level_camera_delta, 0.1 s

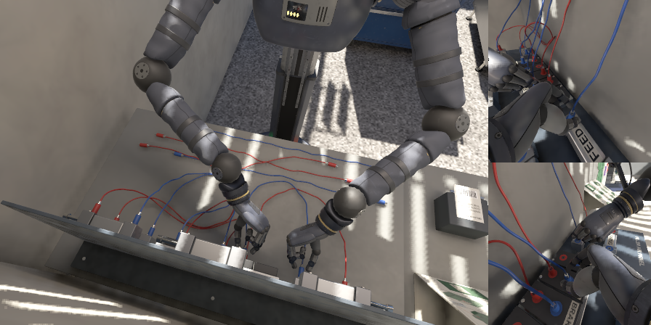R -4 735 150, -28 64 -71, 96 14 -25, 12, tips 15 28 125, 16 66 126, 7 44 68, -10 42 60, -22 40 55. L 142 772 111, -3 63 -78, 92 -29 -27, 11, tips 16 -28 125, 15 -65 125, 7 -44 68, -10 -42 60, -22 -40 54. Base. Camera 848, -1 88 48, 100 1 0

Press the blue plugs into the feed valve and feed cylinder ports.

R503501505499501500499t500500500i500499500m500501504r500499503l501499503 L503503506498499500501t500500500i500500500m500499504r500501503l500501502 B500500500
